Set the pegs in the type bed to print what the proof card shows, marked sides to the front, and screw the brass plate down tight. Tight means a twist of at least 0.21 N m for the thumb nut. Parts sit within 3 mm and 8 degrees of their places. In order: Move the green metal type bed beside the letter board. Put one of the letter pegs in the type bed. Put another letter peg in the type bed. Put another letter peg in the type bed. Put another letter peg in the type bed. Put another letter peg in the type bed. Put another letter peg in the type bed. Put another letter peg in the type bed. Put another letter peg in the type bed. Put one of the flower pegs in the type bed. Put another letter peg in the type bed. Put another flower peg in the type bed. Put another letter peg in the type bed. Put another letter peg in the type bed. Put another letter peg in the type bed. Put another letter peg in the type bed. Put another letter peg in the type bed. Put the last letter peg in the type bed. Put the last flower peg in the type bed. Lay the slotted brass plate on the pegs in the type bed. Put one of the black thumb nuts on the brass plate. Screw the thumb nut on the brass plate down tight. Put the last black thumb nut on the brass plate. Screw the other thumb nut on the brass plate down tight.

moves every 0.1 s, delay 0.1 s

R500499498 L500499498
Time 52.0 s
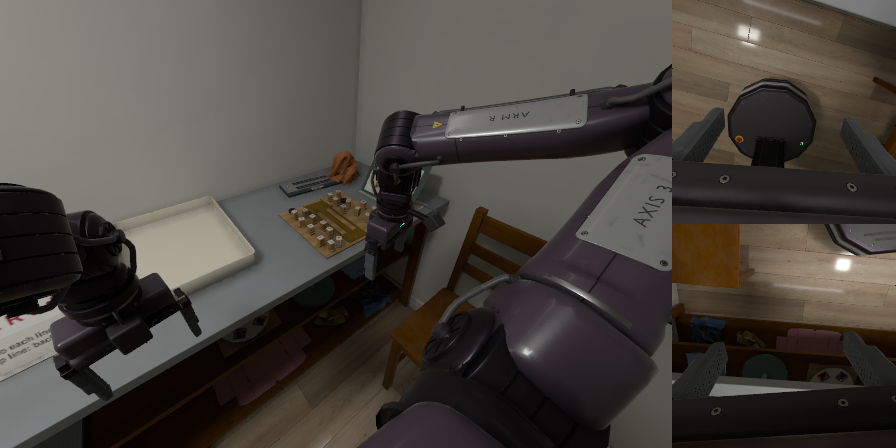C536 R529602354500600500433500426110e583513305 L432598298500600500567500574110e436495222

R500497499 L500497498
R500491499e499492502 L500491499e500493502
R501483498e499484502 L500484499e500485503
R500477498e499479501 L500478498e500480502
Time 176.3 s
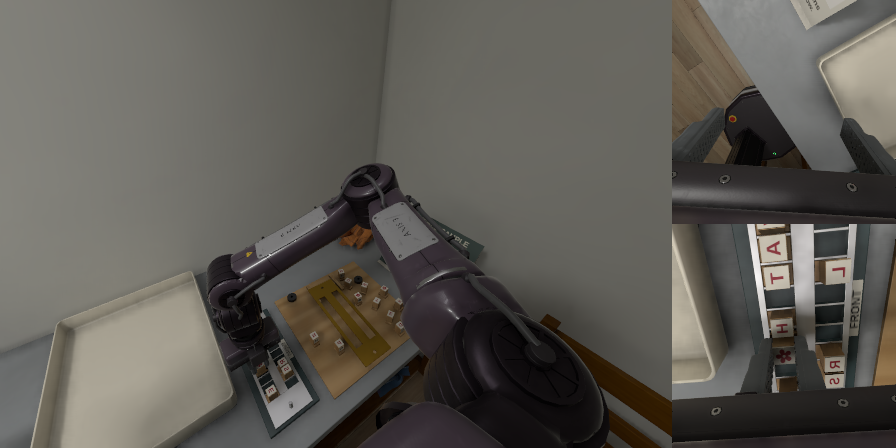C536 R456658323500600500582500557019e517554344 L382597242500600500501500600110e405508172

R501506499
R501505499
R501502500
hold
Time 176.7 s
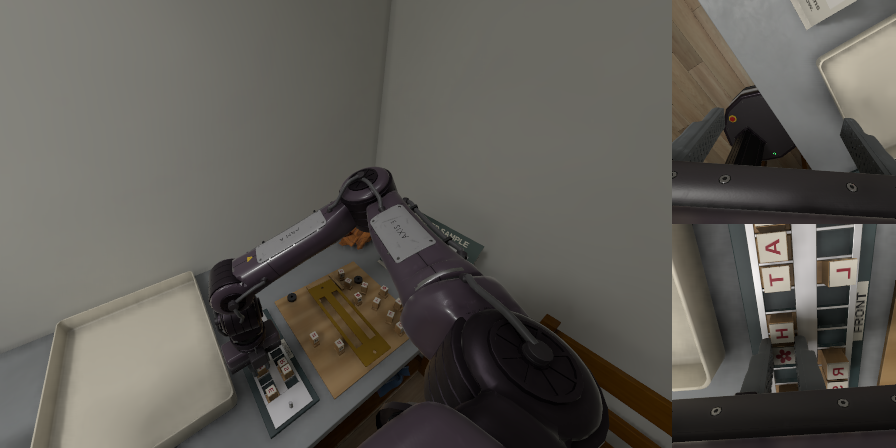C535 R456660323500600500582500557019e517555344 L382597242500600500501500600110e405508172

hold
R501500500500500500511
hold
hold
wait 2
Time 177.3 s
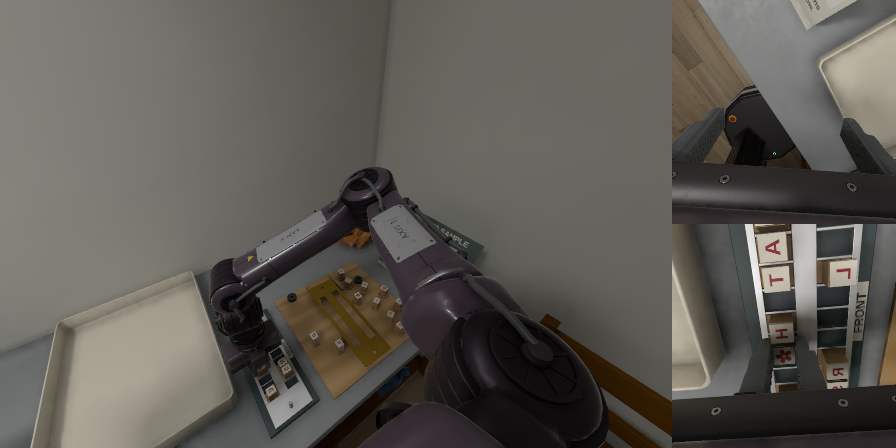C535 R456660323500600500582500557030e517555344 L382597242500600500501500600110e405508172

hold
R501495499
R501489499
R502479502500501500500
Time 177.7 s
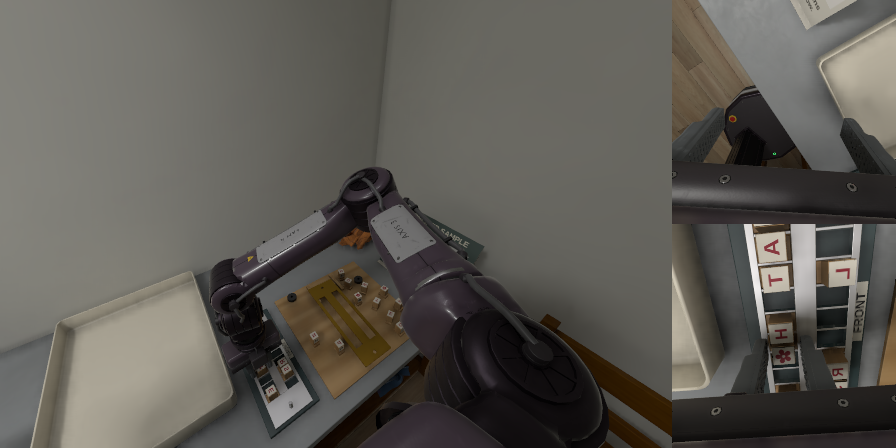C536 R456660323500600500582500557030e517555344 L382597242500600500501500600110e405508172

R506470507500505500500
R512473517500512500500
R520485530500521500500
R527495541500528500500e532498503
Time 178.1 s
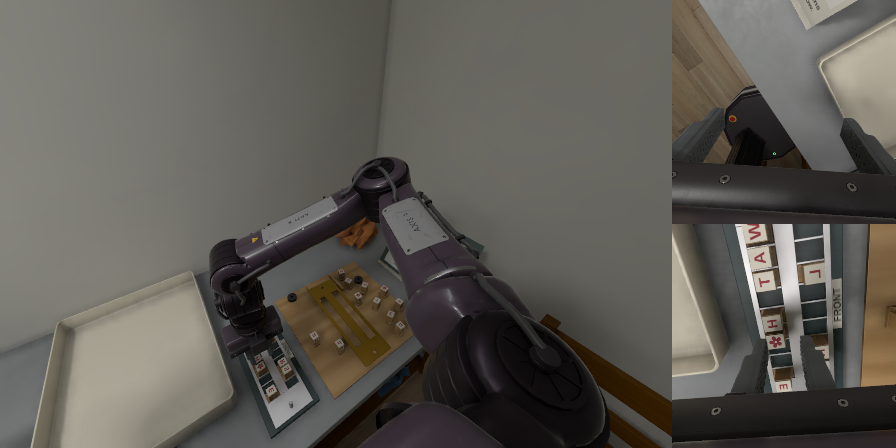C535 R459648329500600500589500546030e527551346 L382597242500600500501500600110e405508172

R532499549500533500500
R534499552500536500500
R534499552500536500500
R534499551500536500500
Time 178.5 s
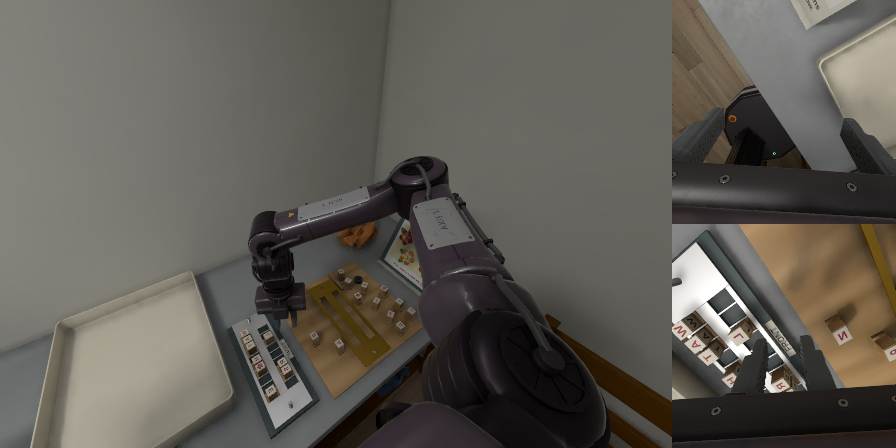C536 R473648350500600500600500497030e543552345 L382597242500600500501500600110e404508172

R534500551501536500500
R534500552501536500500e515501497
R533499552500537500500
R533498552500536500500
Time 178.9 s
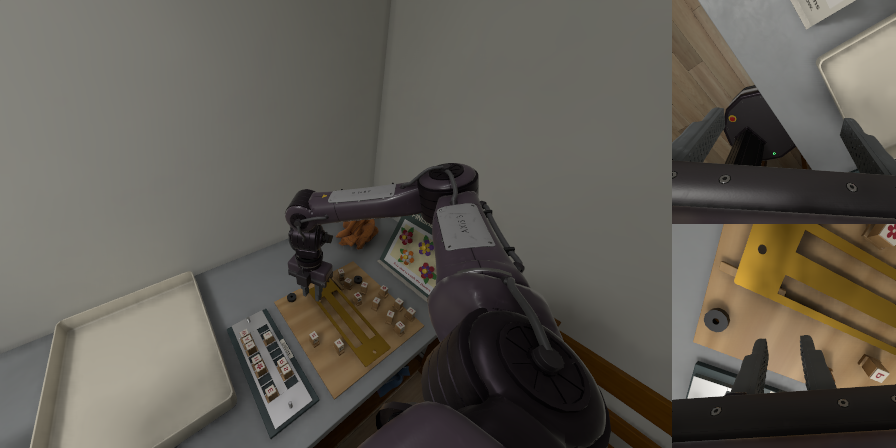C536 R488647373500600500583500444030e551552344 L382596242500600500501500600110e405508172

R534499551501536499500
R530503547501533499500
R525508539500528500500
R518509528501520500500
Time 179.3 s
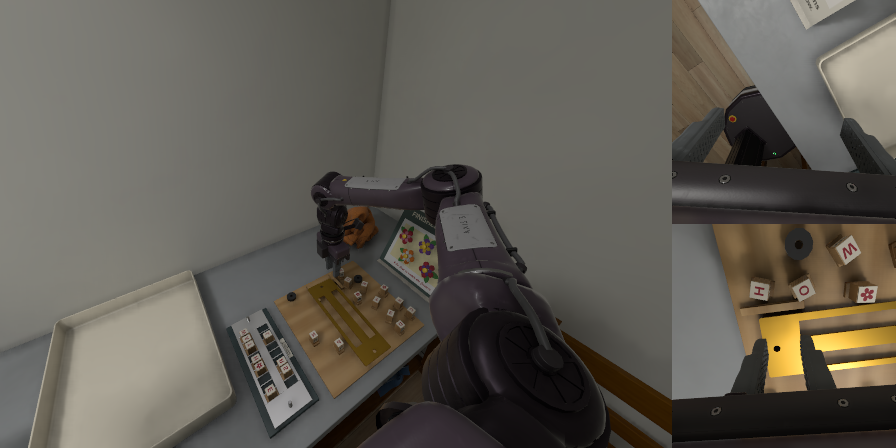C536 R502648395500600499544500410030e549555344 L382596242500600500501500600110e404508172

R510507515501511500500
R504504505501505500500
hold
hold
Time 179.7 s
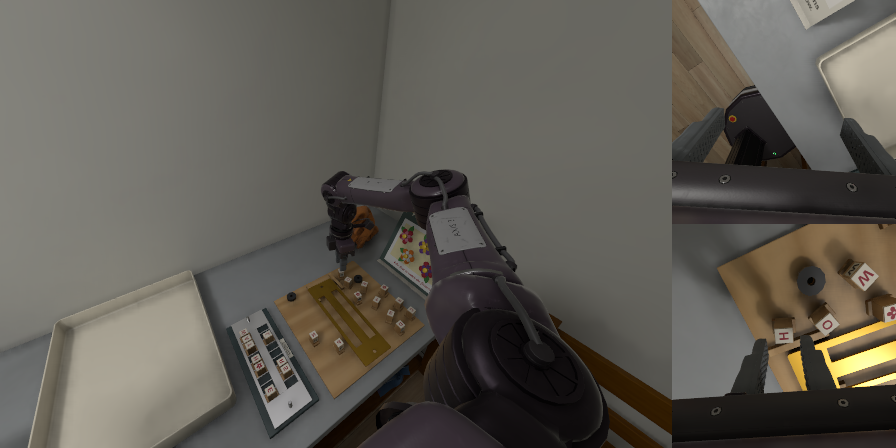C536 R506651401500600500529500404030e548557344 L382596242500600500501500600110e405508171

R500499499
hold
hold
hold
R500498498
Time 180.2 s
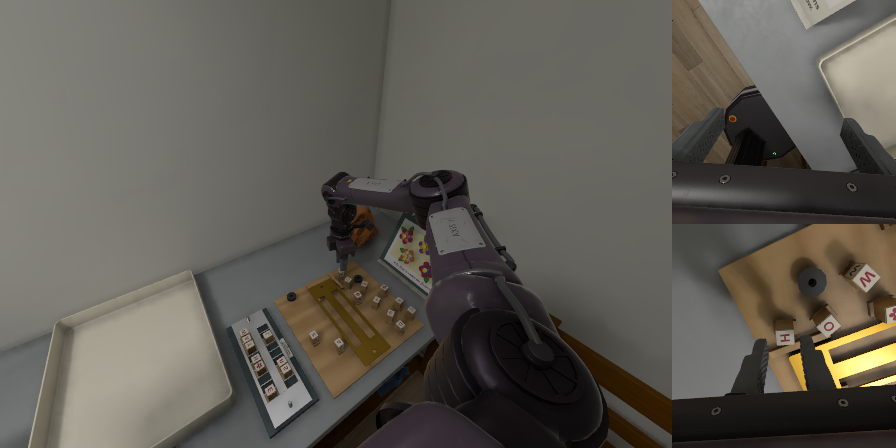C536 R506652401500600500529500404030e547557345 L382596242500600500501500600110e405508171

R499497497
hold
hold
hold
R501503498 L501500499
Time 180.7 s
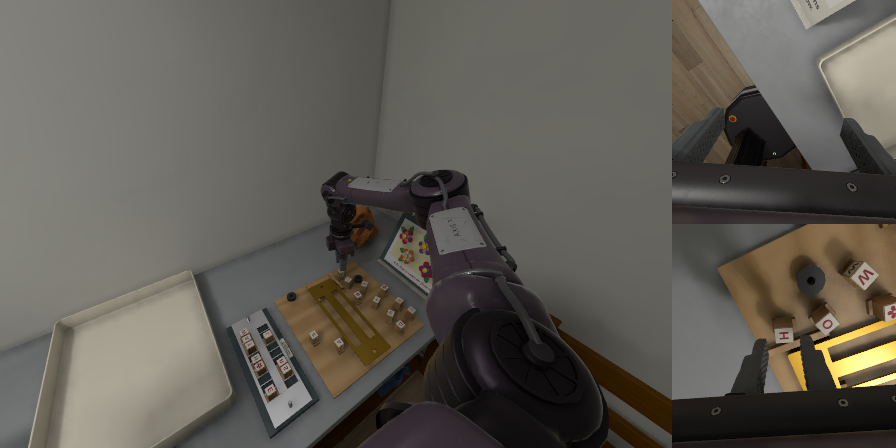C536 R506651401500600500529500404030e548557345 L382596242500600500501500600110e405508171

R502507498
R501511499
R500513499
R500514498
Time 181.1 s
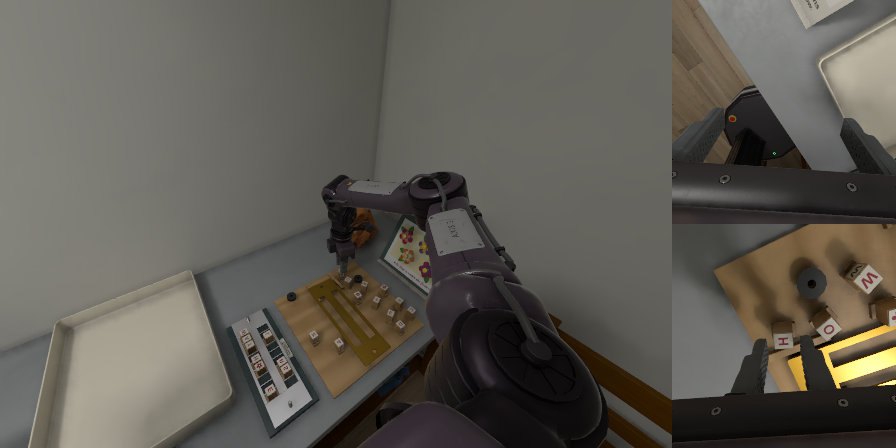C536 R506655401500600500529500404030e546559345 L382596242500600500501500600110e404508172

R500512498
R500508499
R501504499
hold
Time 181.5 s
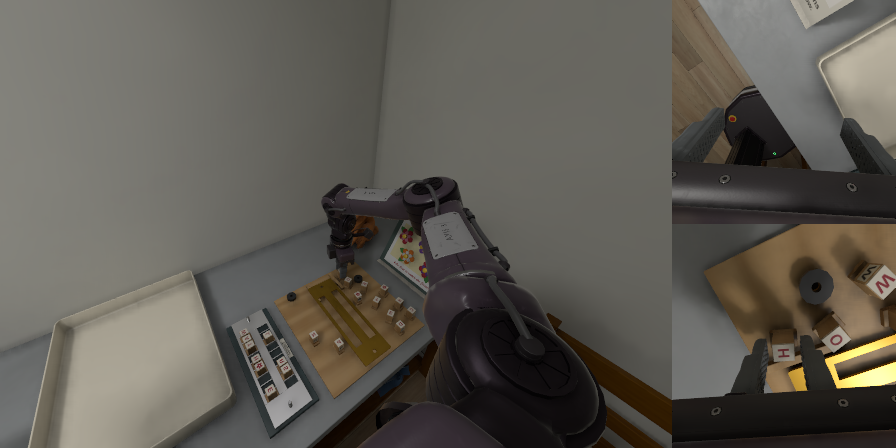C536 R506660401500600500529500404030e545560345 L382596242500600500501500600110e405508171

R500499498
R500499498500500500470
hold
hold
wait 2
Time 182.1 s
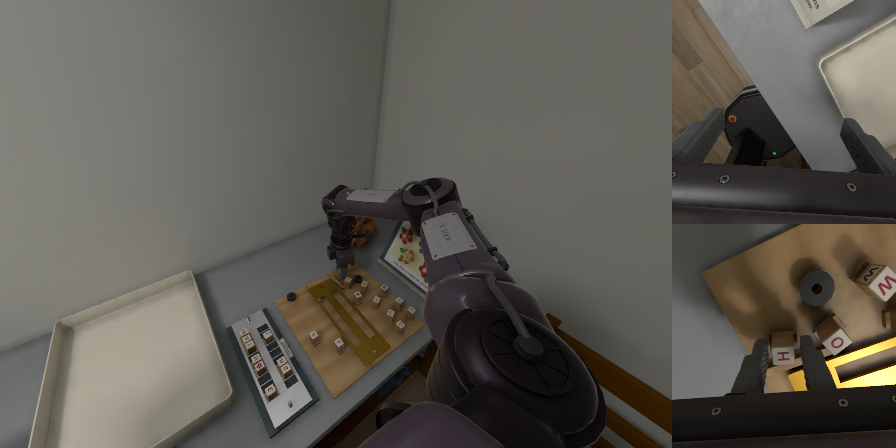C536 R506661401500600500529500404021e545561345 L382596242500600500501500600110e405508172

hold
hold
hold
R500491499
R500482498
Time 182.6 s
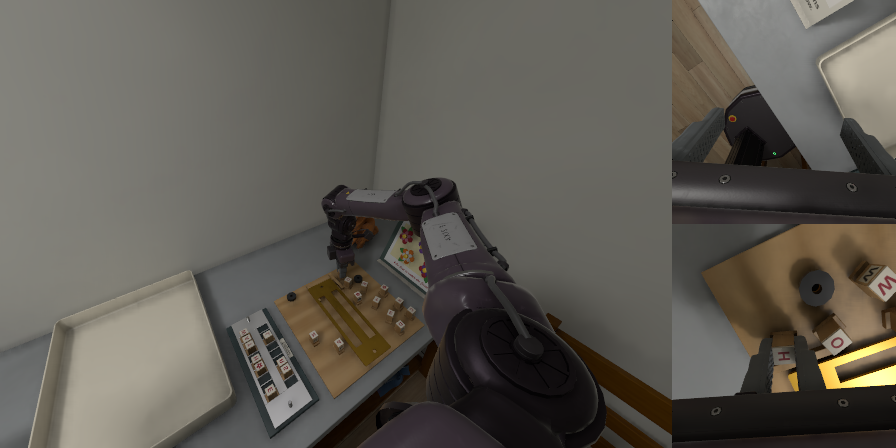C536 R506660401500600500529500404019e546560345 L382596242500600500501500600110e405508171

R499468496500499500500
R497458493500496500500
R491463484500489500500
R483476473500482499500
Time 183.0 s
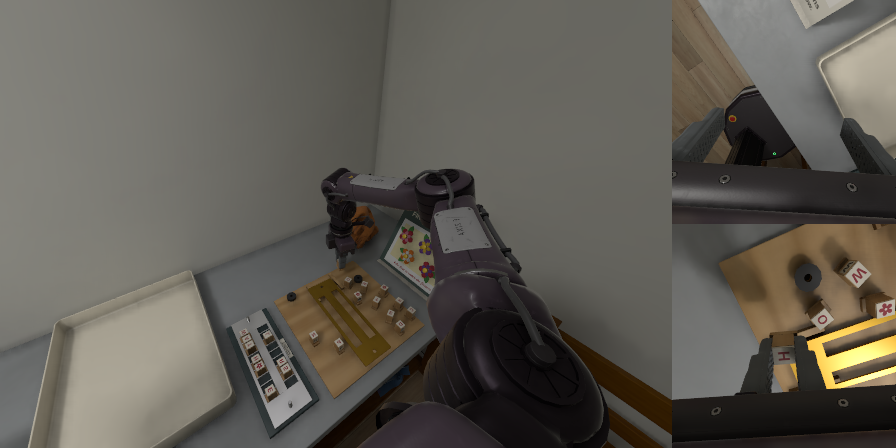C536 R504645398499600500537501407019e551555344 L382596242500600500501500600110e404508172

R474489461500474499500e502492499
R467496452500468500500e497492500
R465499448500465500500e494496501
R466499448499465500500e490497502
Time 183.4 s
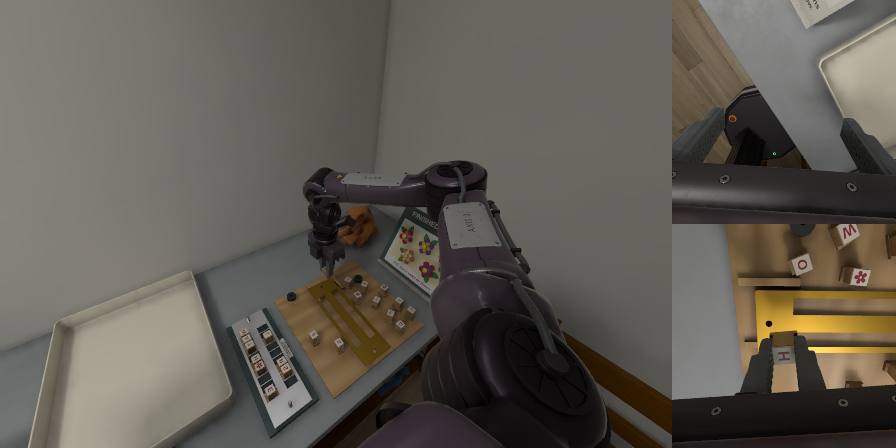C536 R490642379500600501574500433019e552552343 L382596242500600500501500600110e405508172

R470499454499469500500
R475499463499474500500
R484499476500483500500
R493499488500492501500
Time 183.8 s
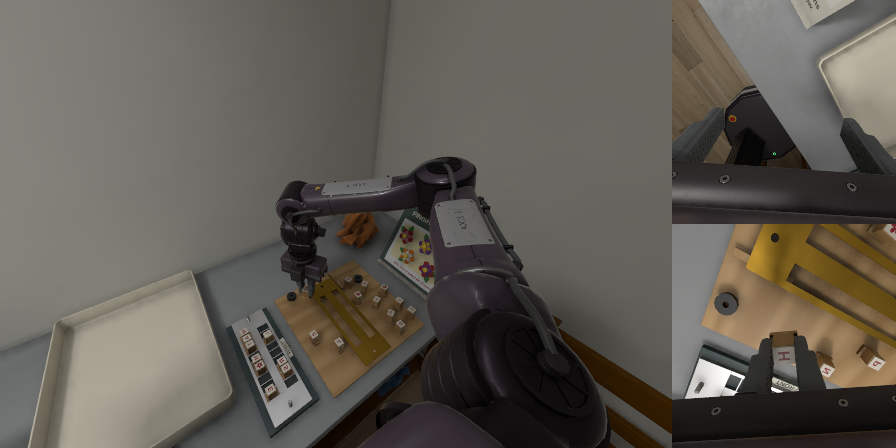C536 R480642364501600501594500466019e547550345 L382596242500600500501500600110e405508172

R498499495
hold
hold
hold
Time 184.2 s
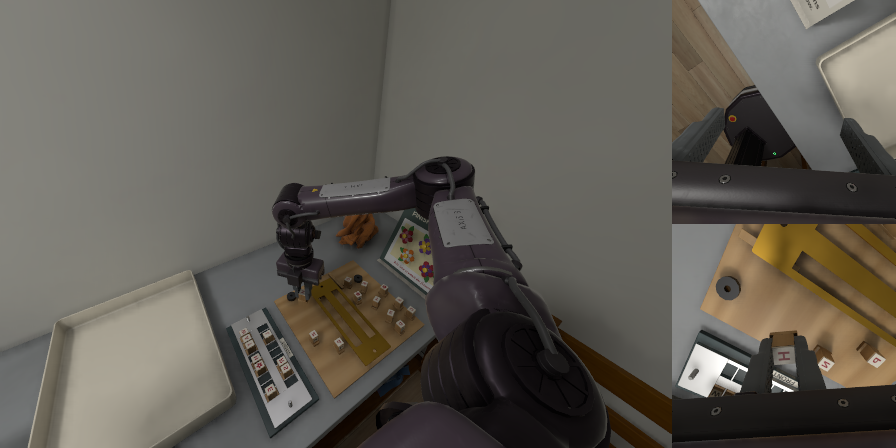C536 R479642363500600500595500468019e547551344 L382596242500600500501500600110e405508172

hold
hold
R501500499
R501500500
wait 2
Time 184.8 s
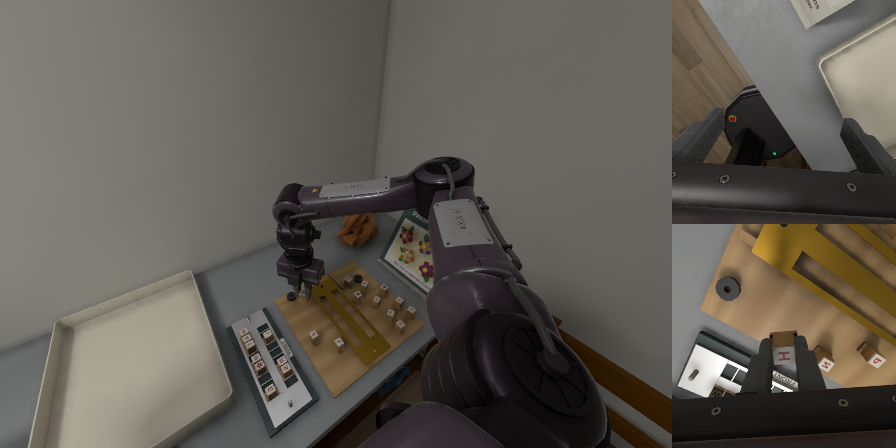C536 R479642363500600500595500468019e547551345 L382596242500600500501500600110e405508172

hold
B496501499
B484504497
B471507495
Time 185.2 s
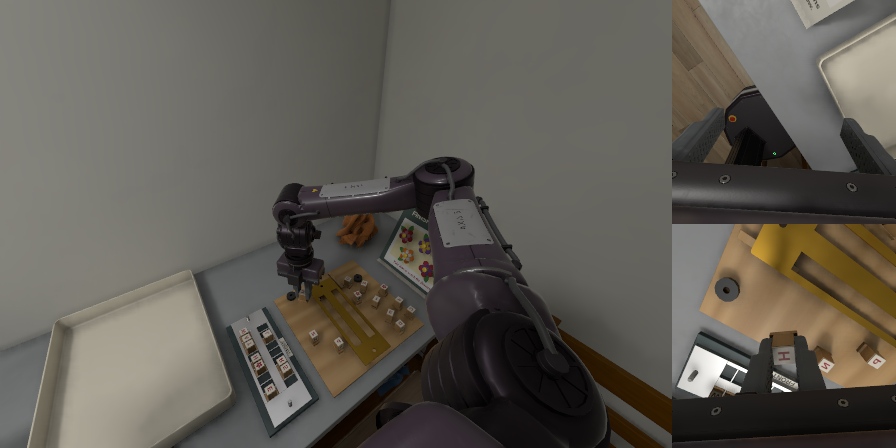C536 R479642363500600500595500468019e547551344 L382596242500600500501500600110e405508171

B466508495
B471506496
B485503498
hold
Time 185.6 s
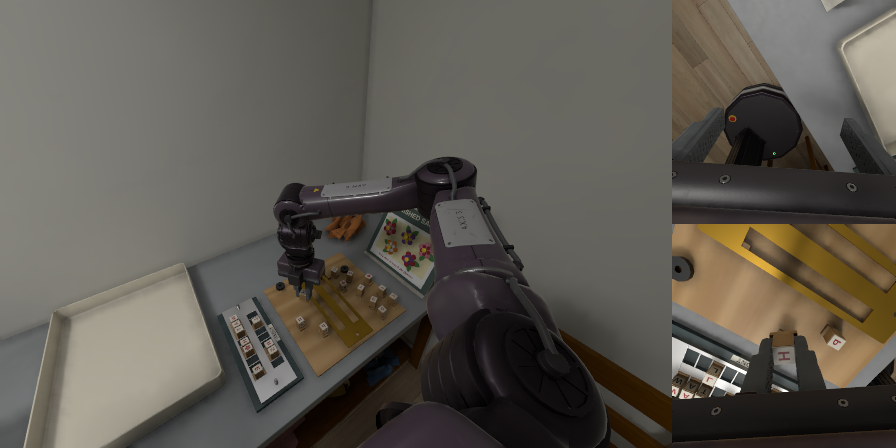C535 R478641364499600501595502468019e545551348 L381595243500600501501499600110e402508175

hold
R497503503499500499500
hold
hold
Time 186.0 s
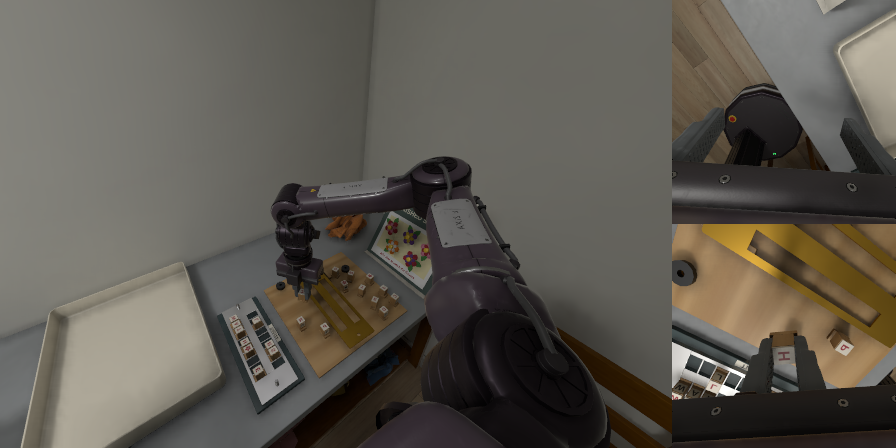C536 R479643363501600499595499468019e547550343 L382597242501600499501501600110e406507171

hold
hold
hold
hold
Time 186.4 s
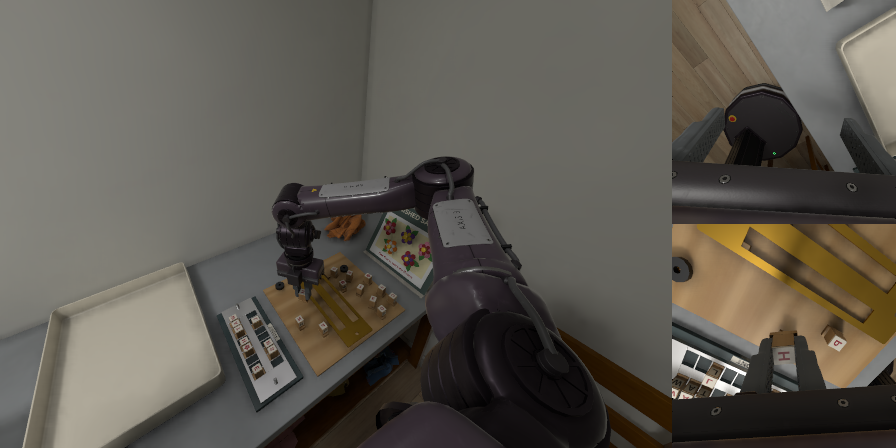C535 R478642363500600500595500468019e546551345 L382596243500600500501500600110e404508172

R499499497500498500500
R497498491500495500500
R489498481500488500500
R481499471500480500500
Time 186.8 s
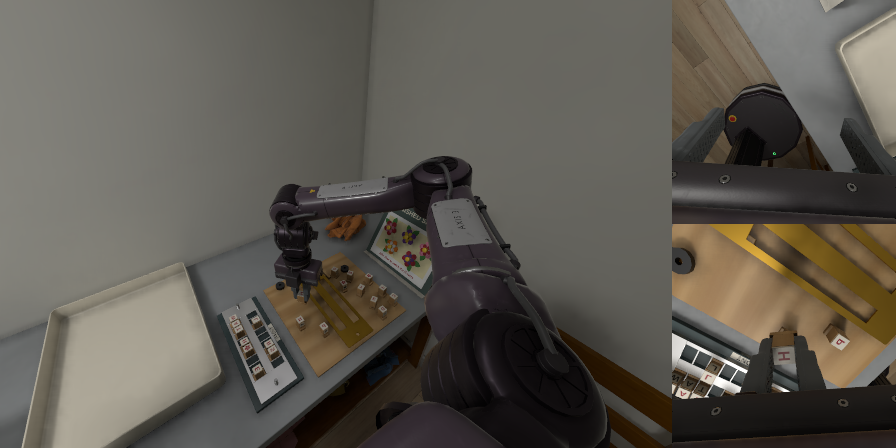C536 R476642359500600500597500477019e545550345 L382596242500600500501500600110e405508172

R472499461500473500500
R467500454500468500500
R466501450500465500500e460493499
R467503451500465500500
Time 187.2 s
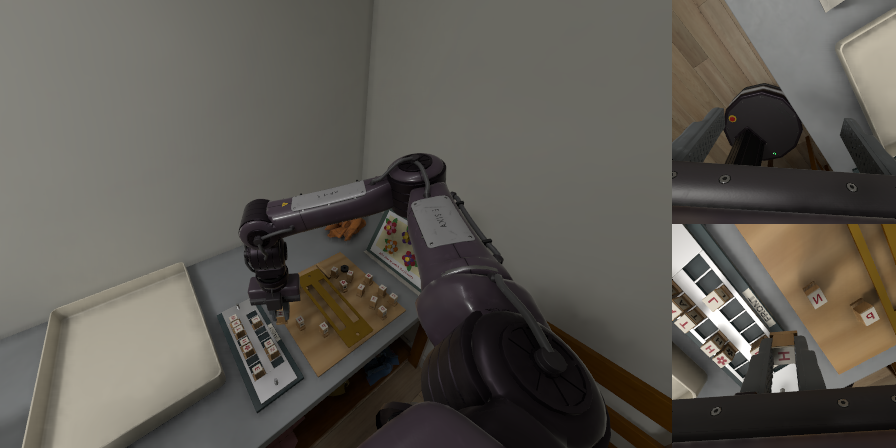C536 R462642341500600500597500524019e532548345 L382596242500600500501500600110e405508172

R472509458500470501500
R478516466500477501500
R486514479500485500500
R494509490500492500500
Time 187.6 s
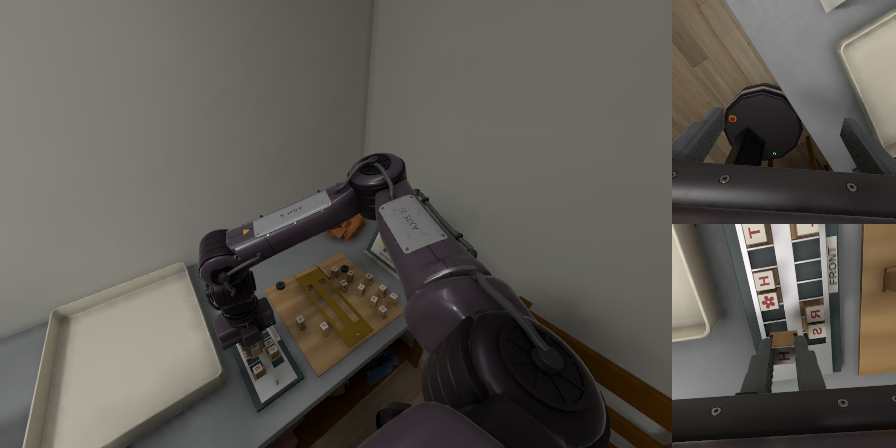C535 R452648326501600500582499557019e518550344 L382596242500600500501500600110e405508172

R499504496
hold
hold
hold
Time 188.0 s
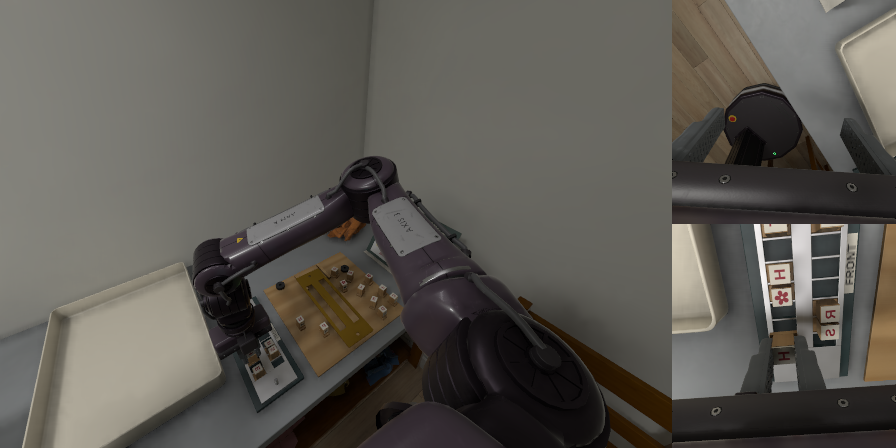C536 R452649325500600500581500559019e517550344 L382596242500600500501500600110e405508172

R501502500e496498500 Le497495504
R501506500
R501511500
R502514500
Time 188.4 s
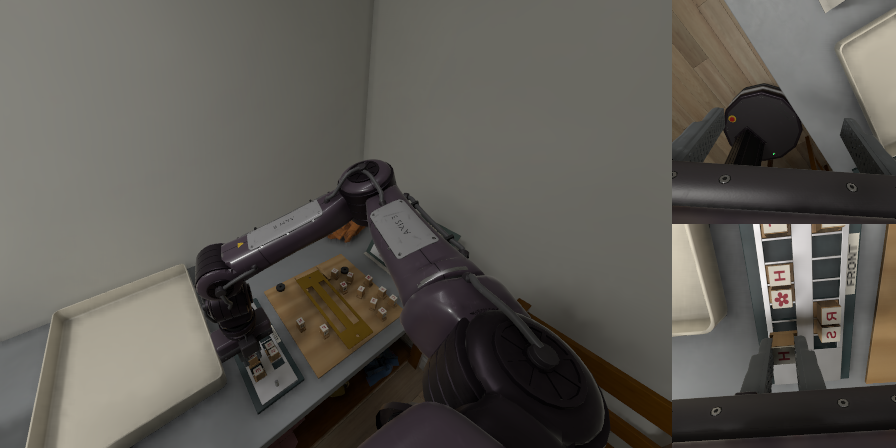C535 R452654325500600500581500559019e516553344 L382598242500600500501500600110e404508172

R502513500
R501511500
R501509499
R501507499
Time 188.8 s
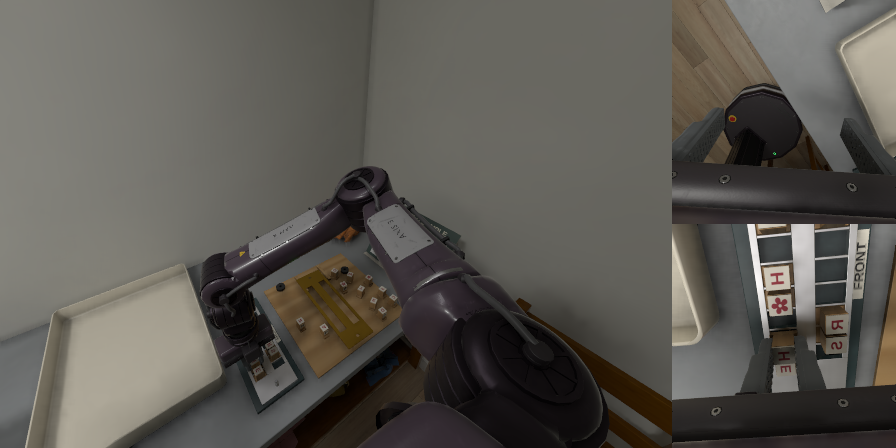C536 R452658325500600500581500559019e515555344 L382598242500600500501500600110e405508172

R501505500
R501504500
hold
hold
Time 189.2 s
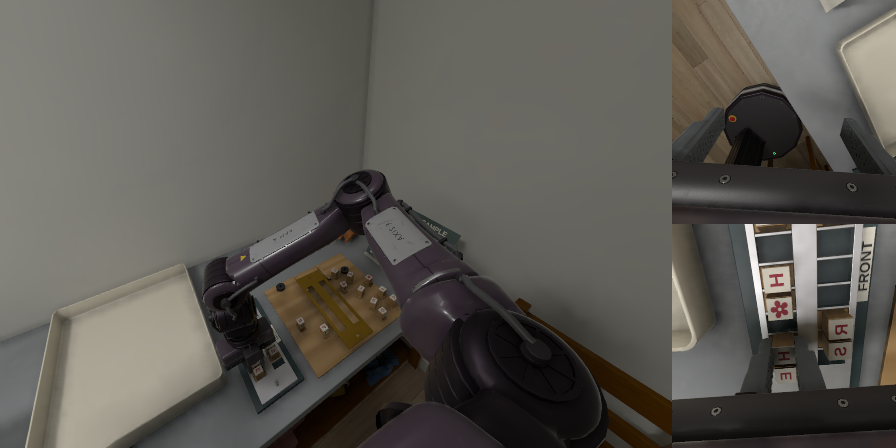C535 R452661326500600500581500559019e514556344 L382598242500600500501500600110e405508172

hold
hold
R501500499500500500511
hold
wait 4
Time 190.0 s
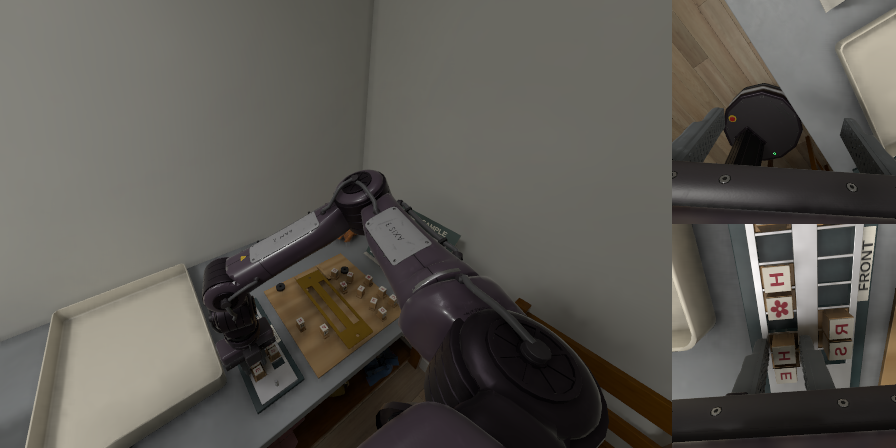C536 R452661325500600500581500559030e514556344 L382598242500600500501500600110e405508172

R501496500
R501490500
R502481502500501500500
R504471505500503500500
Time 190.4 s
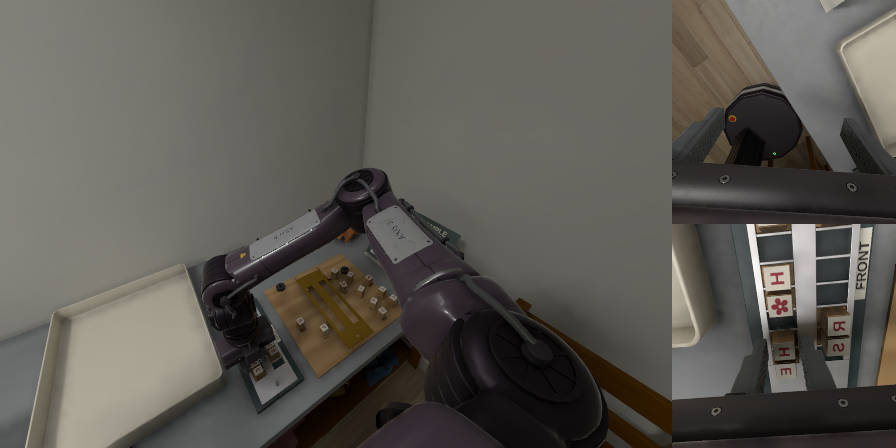C536 R452658325500600500581500559030e515555344 L382598242500600500501500600110e405508172

R510471512500509500500
R519482521500517500500
R528493531500524500500e532498505
R534498540500529500500e537501504
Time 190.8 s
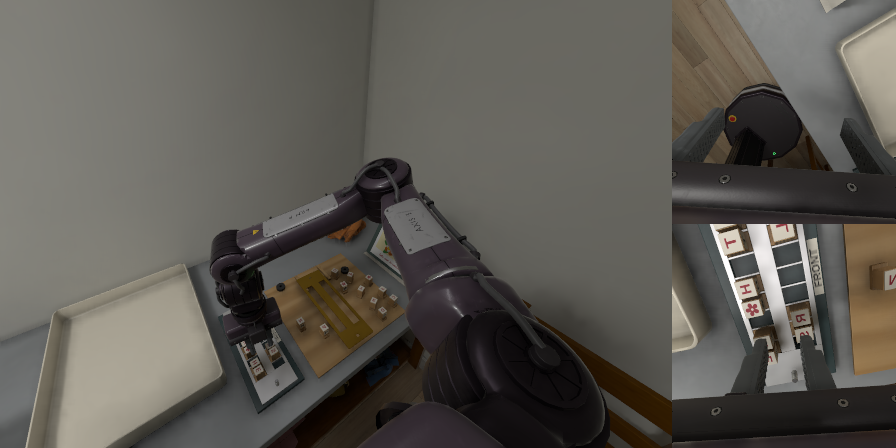C535 R460648335500600500593500537030e527551346 L382598242500600500501500600110e405508172

R537499543500532500500e538503502
R538500544500533500500e537504500
R538500543500533500500e534504498
R539500543500533500500e530503496
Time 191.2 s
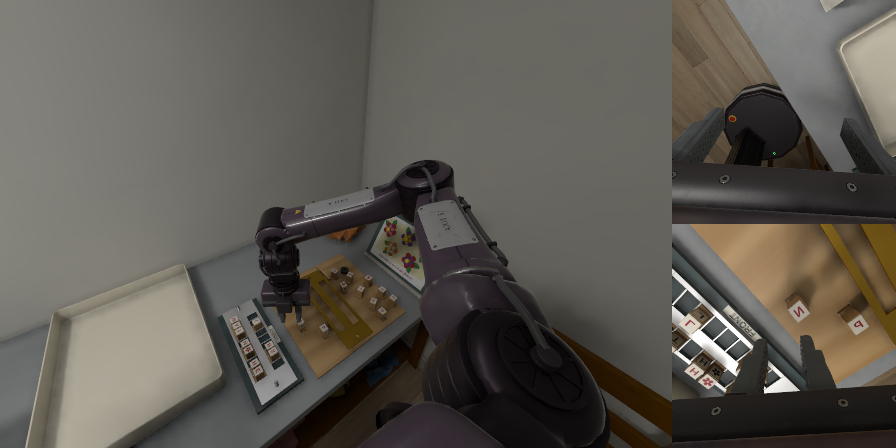C536 R476649354500600500599500488030e544553345 L382598242500600500501500600110e404508172

R539499543500533500500
R538498543501533500500
R538499542501533500500
R539501541500533499500
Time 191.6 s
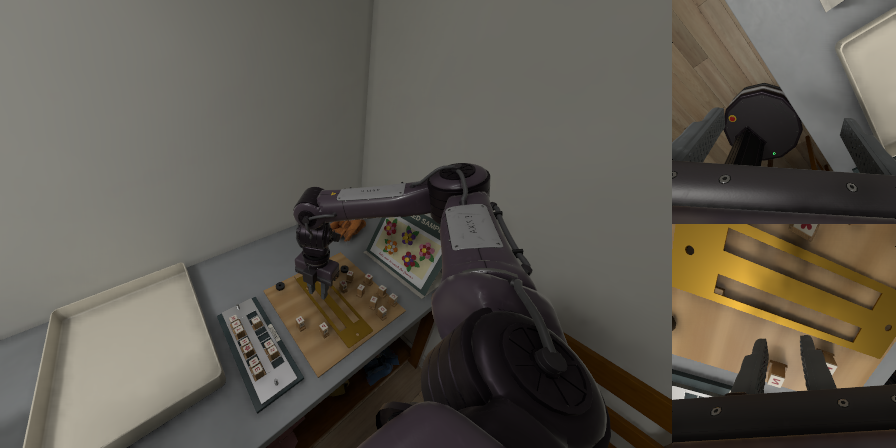C536 R493647373500600500581500441030e556554343 L382597242500600500501500600110e405508172

R535503537500530500500
R529508530501524500500e503501500
R521510521501517500500
R511507511500509500500
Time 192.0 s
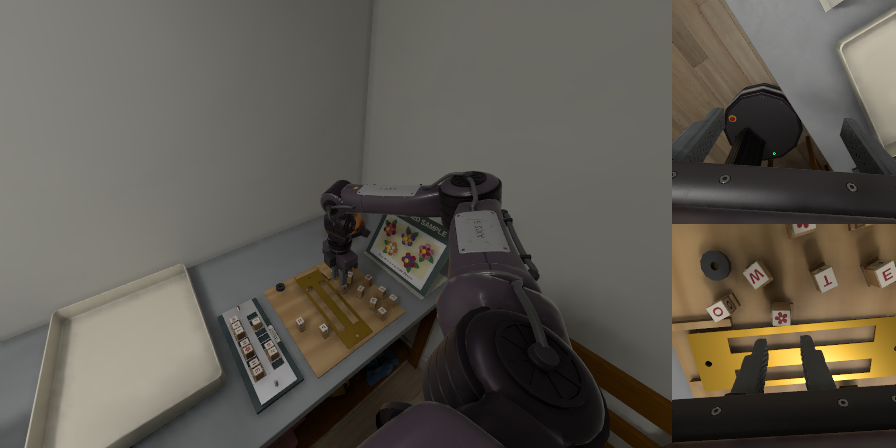C536 R506653387500600500554500416030e559557342 L382599242500600500501500600110e404508172

R504504503500504500500
R501500500
hold
hold
hold
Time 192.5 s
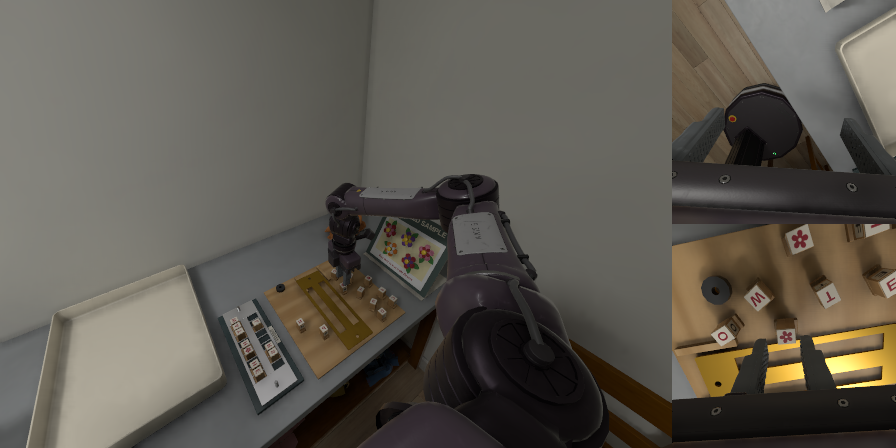C536 R507654388500600500550500414030e559557342 L382599242500600500501500600110e404508172

hold
R500499498
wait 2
R501502498
R501506497
R501510497
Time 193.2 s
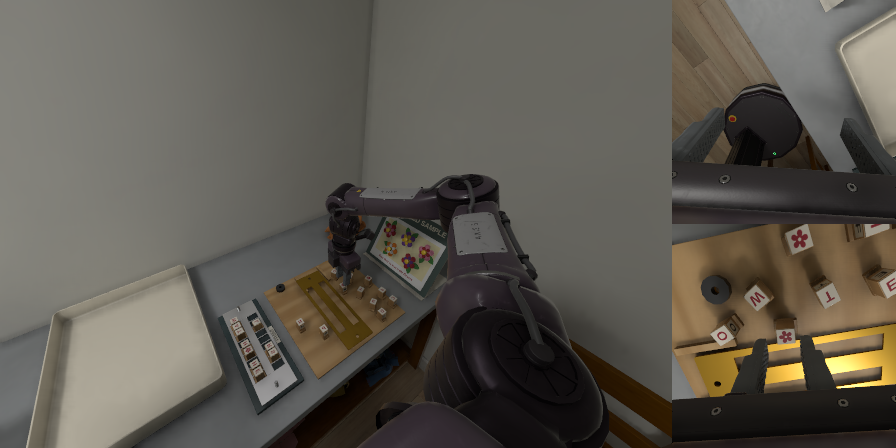C536 R507655388500600500551500414030e559558342 L382599242500600500501500600110e404508172

R500513498500501500500
R501514499
R500512499
R500508498
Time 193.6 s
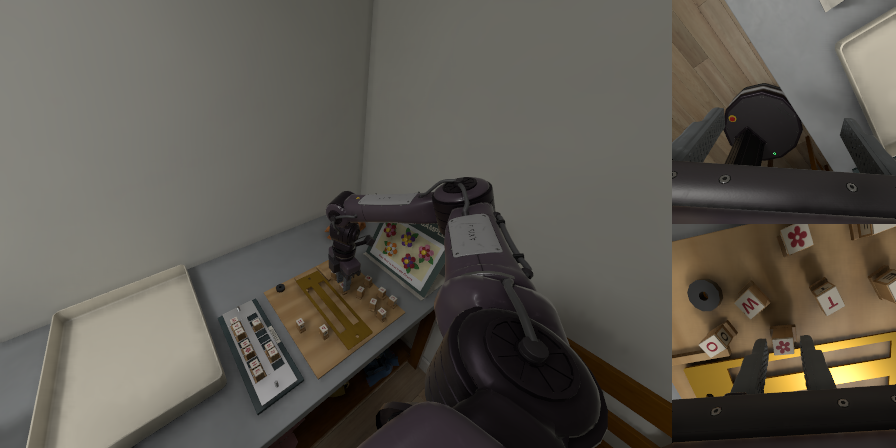C536 R507661387500600499550500413030e557560342 L382599242500600500501500600110e404508172

R500503499501500500500
R501501499
hold
R500499498
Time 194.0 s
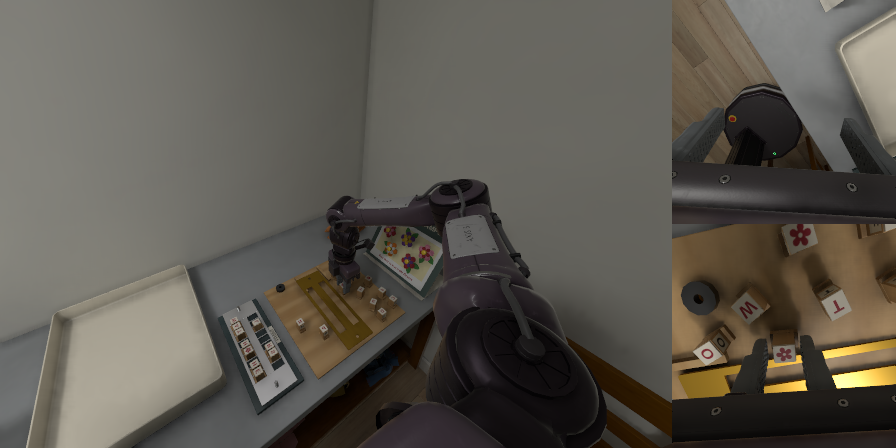C536 R507663387500600500550500413030e557560342 L382599242500600500501500600110e404508172

R500498498500500500470
hold
R500499499
hold
hold
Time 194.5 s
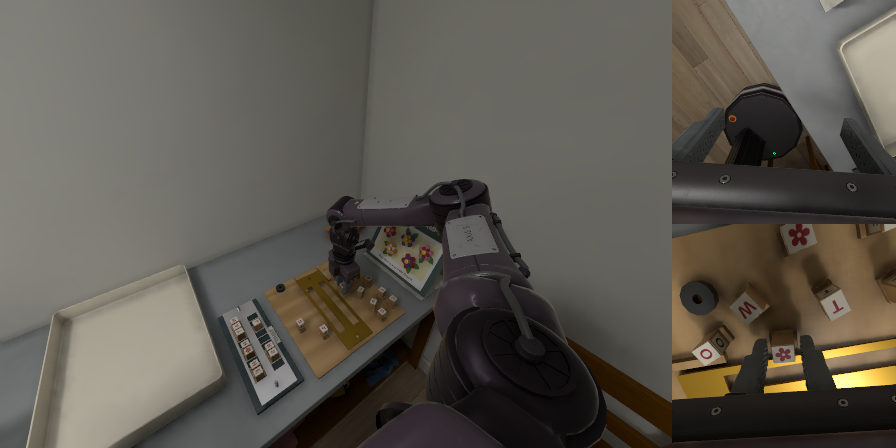C536 R507663387500600500550500413023e557560342 L382599242500600500501500600110e404508172

hold
hold
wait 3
R500492499
R500483498
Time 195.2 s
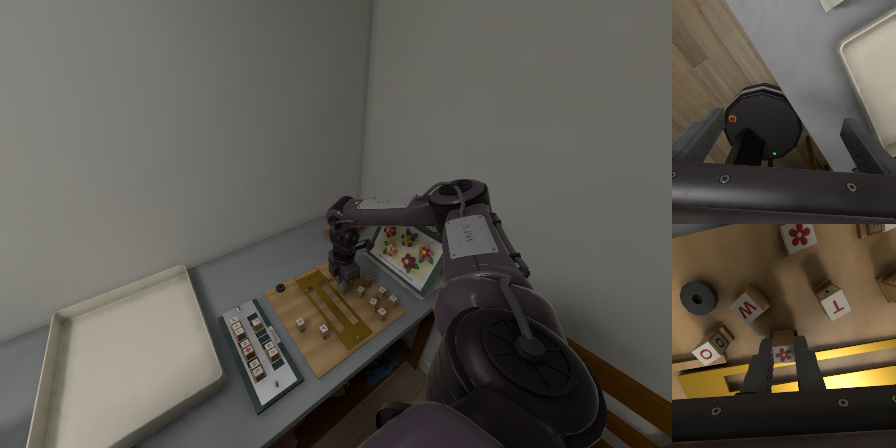C536 R507663387500600500550500413019e557560342 L382599242500600500501500600110e404508172

R499468498500499500500
R495458497500496500500
R485463492500489500500
R472476487500480499500
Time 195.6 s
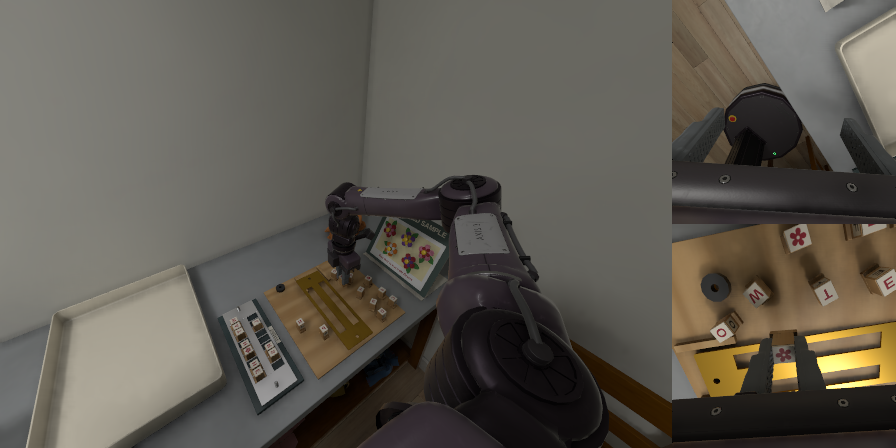C536 R505649387499600500554501416019e559556341 L382599242500600500501500600110e404508172

R458488483500471499500e470491508
R448496479500464500500e461492509
R444498477500460500500e458492507
R443499476500459500500
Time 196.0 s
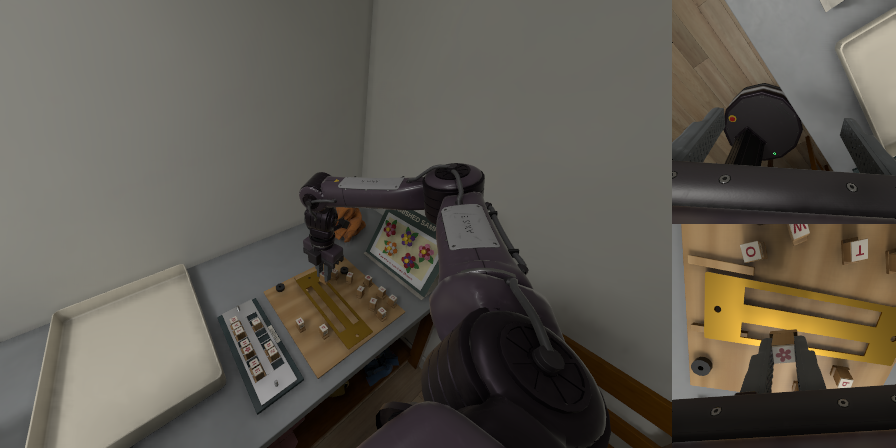C536 R486644379500600500586500450019e545552345 L382599242500600500501500600110e404509172

R444498476500459500500
R443499476500459501500
R443501477500460501500
R445503477500461500500
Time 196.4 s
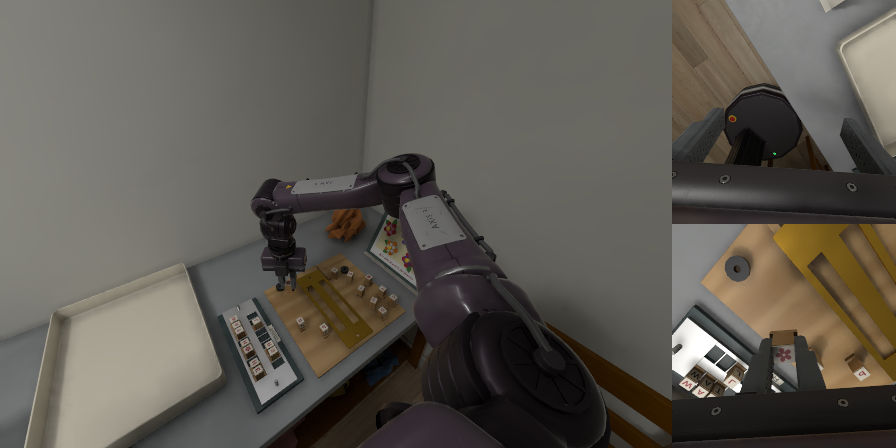C536 R461643370500600500599500510019e524549345 L382597242500600500501500600110e405508172

R452509480500465500500
R462515484500472501500
R477514489500482501500
R489508495501491501500
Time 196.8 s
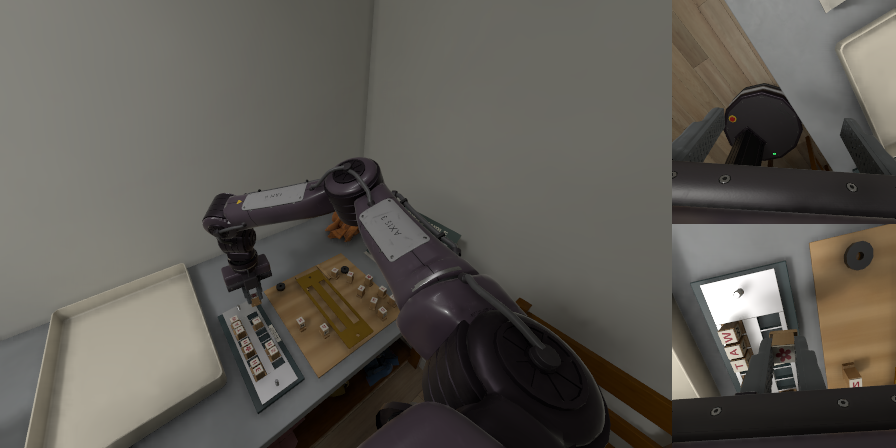C536 R442648362500600500583500555019e507551341 L382598242500600500501500600110e405508172

R498503498e489500495
R501501499
hold
hold
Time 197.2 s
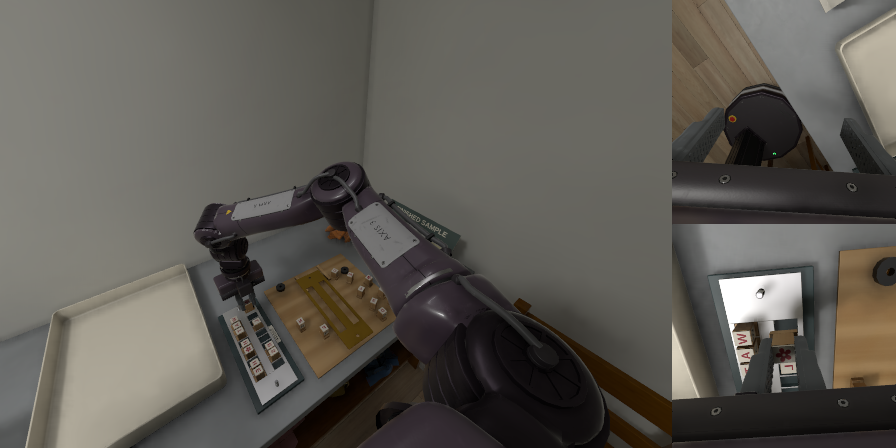C536 R439651362500600501581500559019e505552340 L382598242500600500501500600110e404508172

hold
hold
R502499500
R503499500
hold
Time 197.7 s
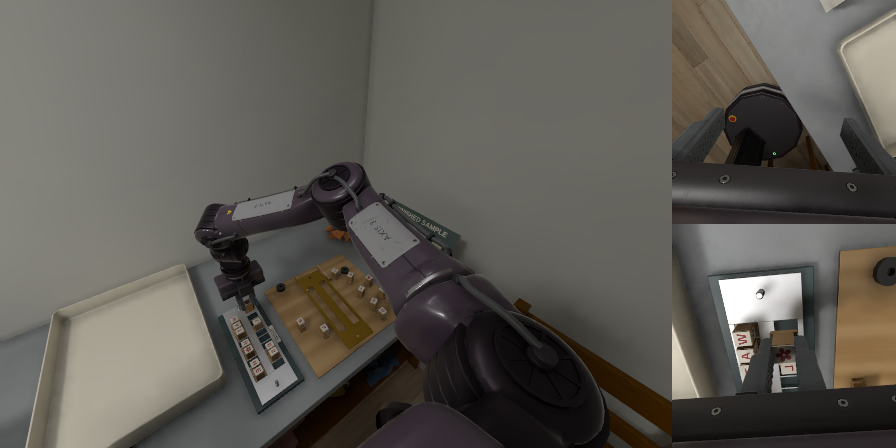C536 R440651362500600500581500559019e506552340 L382598242500600500501500600110e405508172

hold
hold
R501503500
R502507499
R502511499
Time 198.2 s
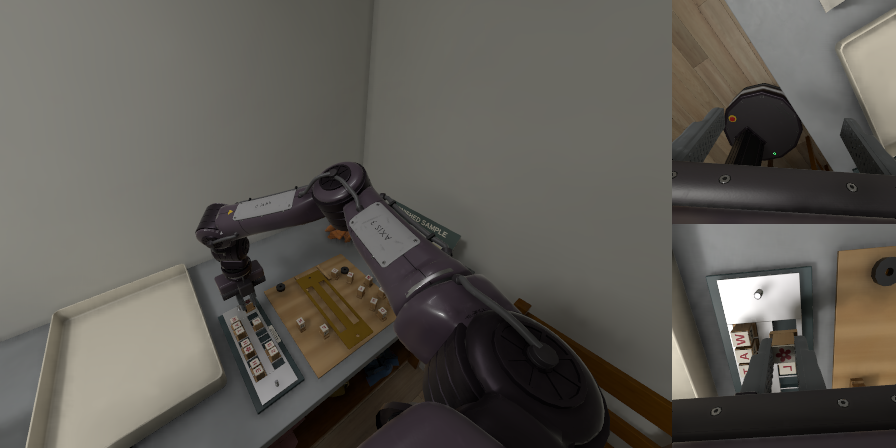C536 R440652362500600500581500559019e506552340 L382598242500600500501500600110e405508172

R501513500
R501512500
R501511499500500500500
R501509499
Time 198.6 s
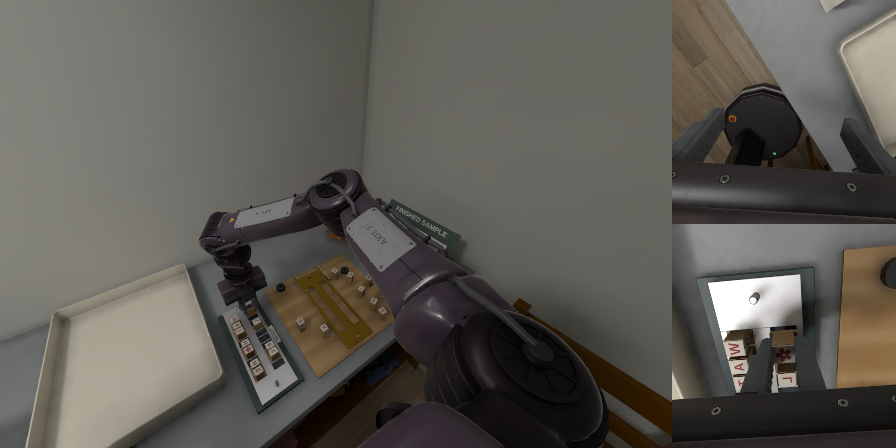C536 R440657362500600500581500559019e504556340 L382598242500600500501500600110e405508172

R502507499
R502505499
R501504500
hold
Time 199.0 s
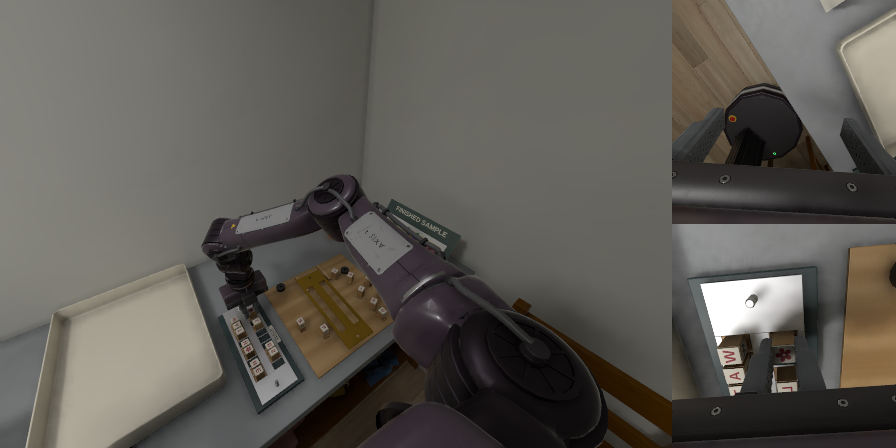C536 R440660362500600500581500559019e504557340 L382598242500600500501500600110e405508172

hold
hold
hold
R501500499500500500511
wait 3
